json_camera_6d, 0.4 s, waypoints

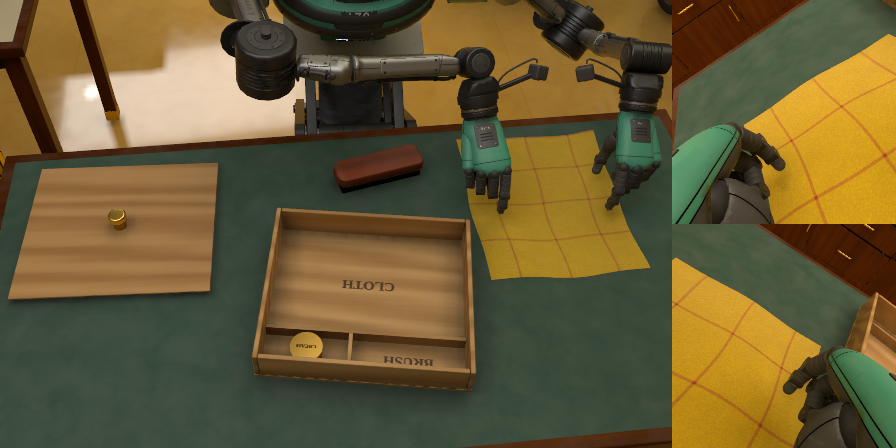R 272 -60 1300, 15 61 78, 9 78 -62, 45, tips 15 6 125, 15 88 126, 6 44 75, -9 40 66, -21 39 60. L 462 -66 1309, -16 62 77, -7 -78 62, 44, tips 15 -6 125, 15 -87 126, 6 -43 74, -10 -40 66, -21 -39 60. Base. Camera 1008, 0 -63 -78
{"right": {"position": [0.272, -0.060, 1.300], "rotation": [0.985, -0.163, -0.061, 0.090, 0.777, -0.623], "gripper": 0.045, "thumb": [0.015, 0.006, 0.125], "index": [0.015, 0.088, 0.126], "middle": [0.006, 0.044, 0.075], "ring": [-0.009, 0.040, 0.066], "little": [-0.021, 0.039, 0.060]}, "left": {"position": [0.462, -0.066, 1.309], "rotation": [-0.985, -0.048, -0.164, -0.065, -0.782, 0.619], "gripper": 0.044, "thumb": [0.015, -0.006, 0.125], "index": [0.015, -0.087, 0.126], "middle": [0.006, -0.043, 0.074], "ring": [-0.010, -0.040, 0.066], "little": [-0.021, -0.039, 0.060]}, "base": [0.000, 0.000, 0.000]}

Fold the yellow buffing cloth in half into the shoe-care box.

{"right": {"position": [0.270, -0.043, 1.315], "rotation": [0.985, -0.163, -0.061, 0.090, 0.777, -0.623], "gripper": 0.045, "thumb": [0.015, 0.006, 0.125], "index": [0.015, 0.088, 0.126], "middle": [0.006, 0.044, 0.075], "ring": [-0.009, 0.040, 0.066], "little": [-0.021, 0.039, 0.060]}, "left": {"position": [0.461, -0.054, 1.326], "rotation": [-0.985, -0.040, -0.168, -0.074, -0.784, 0.617], "gripper": 0.044, "thumb": [0.015, -0.006, 0.125], "index": [0.015, -0.087, 0.126], "middle": [0.006, -0.043, 0.075], "ring": [-0.010, -0.040, 0.066], "little": [-0.021, -0.039, 0.059]}, "base": [0.000, 0.000, 0.000]}
